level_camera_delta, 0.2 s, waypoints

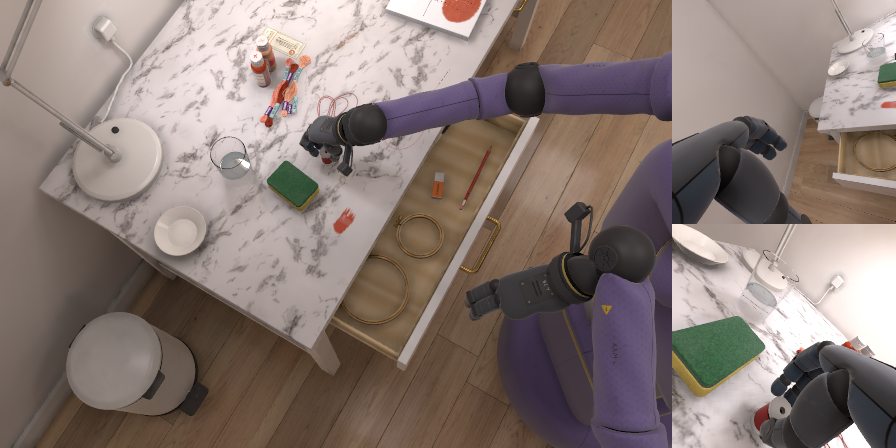R -108 1179 584, -1 100 1, -87 -1 50, 24, tips 17 17 106, 26 57 107, 7 57 107. L 182 900 205, 1 100 0, 97 -1 25, 83, tips 17 11 104, 26 -92 107, 7 -92 107. Camera 1976, -7 94 34, 100 7 0

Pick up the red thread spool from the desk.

R500500500501499500484t500510499i500494498m500496499 L500500500500500500500
